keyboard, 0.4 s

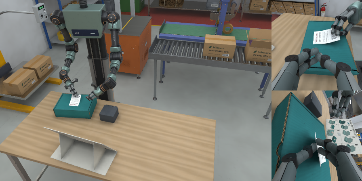R -541 1178 1454, 56 38 -74, -8 -86 -51, 0, tips 0 -6 144, 12 5 145, -12 8 146. L -417 1132 1364, -81 59 3, 8 7 99, 0, tips 0 5 144, 12 -4 146, -12 -4 146. Base. Camera 1297, -2 62 78, 100 4 0

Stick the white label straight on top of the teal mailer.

R> d4 f1 s1 e2
